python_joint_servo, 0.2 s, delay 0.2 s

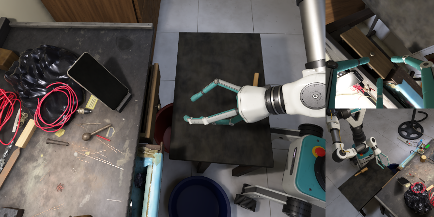R joints 86 17 -129 124 7 -89 11, 545 65 212, 74 12 -66, -38 88 -27, 61, tips 0 -35 200, 33 19 200, -33 19 200. Torso joints 208. Camera 500 294 771, 22 -33 -92, -92 -39 -8
arm.servo_j([1.506, 0.301, -2.252, 2.163, 0.114, -1.548, 0.197])
arm.gripper.move(0.061)
arm.move_thumb(0.000, -0.035, 0.200)
arm.move_index(0.033, 0.019, 0.200)
arm.move_middle(-0.033, 0.019, 0.200)
torso.move(0.208)

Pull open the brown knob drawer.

arm.servo_j([1.304, 0.396, -2.325, 1.878, -0.436, -1.407, 0.124])
arm.gripper.move(0.037)
arm.move_thumb(0.000, -0.022, 0.197)
arm.move_index(0.018, 0.011, 0.197)
arm.move_middle(-0.018, 0.011, 0.197)
